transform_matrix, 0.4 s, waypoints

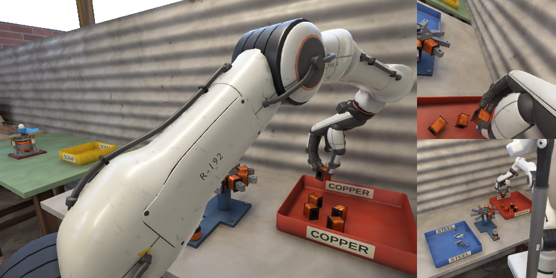R 783 -8 140, -1 0 -100, 47 88 0, 25, tips 22 43 177, 34 90 178, 9 89 178, -14 61 79, -31 60 72. Base. Camera 33 -207 414, 71 66 -24, 67 -74 -3
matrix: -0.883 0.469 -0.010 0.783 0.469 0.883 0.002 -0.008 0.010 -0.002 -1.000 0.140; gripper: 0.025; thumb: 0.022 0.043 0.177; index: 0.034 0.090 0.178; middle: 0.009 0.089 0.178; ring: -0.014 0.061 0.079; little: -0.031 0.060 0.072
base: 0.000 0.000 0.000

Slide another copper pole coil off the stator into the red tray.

matrix: -0.806 0.593 0.001 0.806 0.593 0.806 -0.006 -0.071 -0.004 -0.004 -1.000 0.076; gripper: 0.011; thumb: 0.022 0.054 0.174; index: 0.033 0.084 0.176; middle: 0.009 0.083 0.176; ring: -0.014 0.062 0.079
